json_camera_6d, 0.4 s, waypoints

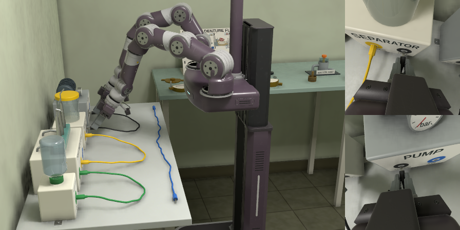R -370 -23 2252, -58 79 22, -12 -35 93, 14. L -347 47 2072, -60 77 22, -12 -36 93, 14. Base. Camera 843, -2 -93 -36
{"right": {"position": [-0.370, -0.023, 2.252], "rotation": [-0.809, -0.509, -0.295, -0.120, -0.348, 0.930], "gripper": 0.014}, "left": {"position": [-0.347, 0.047, 2.072], "rotation": [-0.792, -0.527, -0.309, -0.125, -0.355, 0.926], "gripper": 0.014}, "base": [0.000, 0.000, 0.000]}

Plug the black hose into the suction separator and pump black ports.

{"right": {"position": [-0.374, -0.022, 2.251], "rotation": [-0.809, -0.509, -0.293, -0.115, -0.352, 0.929], "gripper": 0.000}, "left": {"position": [-0.351, 0.046, 2.072], "rotation": [-0.792, -0.527, -0.309, -0.124, -0.356, 0.926], "gripper": 0.000}, "base": [0.000, 0.000, 0.000]}
